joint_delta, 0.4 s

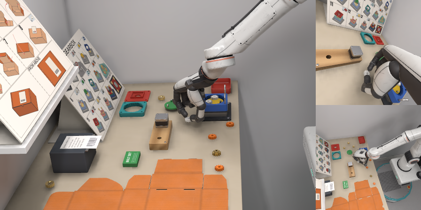R joints 8 4 129 -67 31 80, 556 -140 832, 2 -1 -100, 68 -73 2, 8, tips 25 45 155, 25 86 157, 9 63 92, -14 59 82, -31 59 74. Torso joints 405. Base. Camera 423 1433 1677, 13 -89 -44, -99 -11 -9

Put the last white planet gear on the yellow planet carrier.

R551409498696489201492t500504499i500496498m500501501r500500500l501500501
